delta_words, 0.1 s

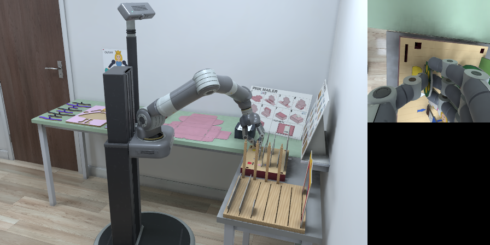R 410 766 1764, 33 94 -9, 91 -34 -23, 0, tips 0 -11 175, 30 7 178, 0 9 178, -30 7 178. Base. Camera 858, 0 35 94, 100 0 0

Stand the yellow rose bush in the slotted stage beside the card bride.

R right 5 near 2 tipaway 1 tipleft 3t500518491i500490496m500489495r500492497 B500500500
